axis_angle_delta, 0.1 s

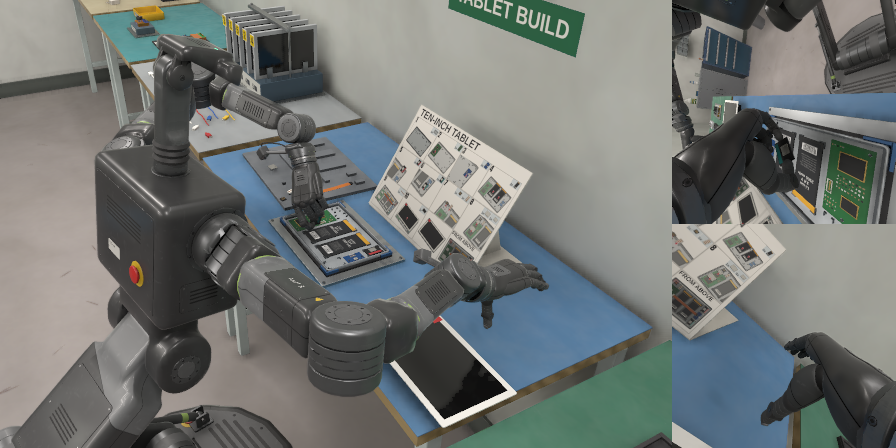R 474 -480 105, 41 -8 -91, 91 -4 42, 96, tips 15 -12 123, 21 106 124, 4 106 125, -13 107 122, -28 104 102. L 405 16 67, 36 -22 -91, 77 63 15, 21, tips 17 -22 107, 17 -70 108, 6 -45 64, -10 -41 58, -21 -41 53. Base. Camera -371 -975 878, 54 64 -55, 77 -64 1

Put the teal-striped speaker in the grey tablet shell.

right position: 0.0 0.0 0.0; thumb: 0.0 0.0 0.0
left position: -0.9 -2.5 -0.5; rotation: 0.35 0.18 -0.92 9.8; gripper: 0.5; thumb: 0.0 -0.3 -0.1; index: 0.1 0.5 -0.2; middle: 0.0 0.1 0.1; ring: 0.0 0.0 0.0; little: 0.1 0.0 0.0
